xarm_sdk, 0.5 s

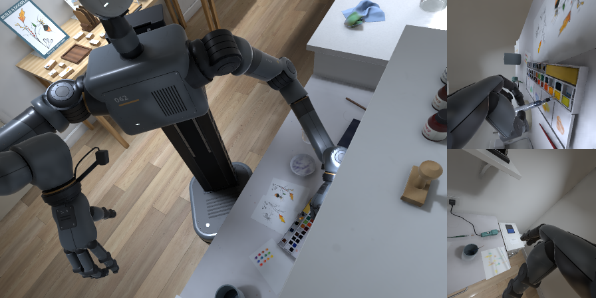R 494 -107 1258, 0 0 -100, 100 0 0, 96, tips 17 -13 122, 29 106 123, 6 107 125, -18 107 121. L 436 426 800, 74 13 -66, -30 94 -15, 1, tips 18 -33 108, 25 -57 109, 6 -44 69, -13 -41 62. Base. Camera 710 230 1796, -56 -9 -82, 17 96 -22
right.set_servo_cartesian([494.1, -106.6, 1257.8, -180.0, 0.0, 90.0])
right.set_gripper_position(850)
right.move_thumb(16.8, -12.7, 121.9)
right.move_index(29.1, 106.0, 123.5)
right.move_middle(5.6, 107.0, 124.6)
right.move_ring(-18.0, 106.8, 121.1)
left.set_servo_cartesian([435.8, 426.5, 799.8, -167.3, 47.4, -152.8])
left.set_gripper_position(7)
left.move_thumb(17.7, -33.3, 107.8)
left.move_index(24.9, -57.5, 108.9)
left.move_middle(5.6, -43.7, 69.4)
left.move_ring(-13.3, -41.2, 61.6)
base.move(0.0, 0.0, 0.0)

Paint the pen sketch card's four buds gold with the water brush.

right.set_servo_cartesian([493.8, -106.9, 1257.9, -180.0, 0.0, 90.0])
left.set_servo_cartesian([437.4, 425.9, 800.5, -167.3, 47.4, -152.8])
left.set_gripper_position(3)
left.move_thumb(19.0, -35.8, 106.7)
left.move_index(25.0, -55.4, 108.0)
left.move_middle(5.6, -43.7, 70.1)
left.move_ring(-13.2, -41.3, 61.9)
base.move(-0.1, 0.1, 0.0)
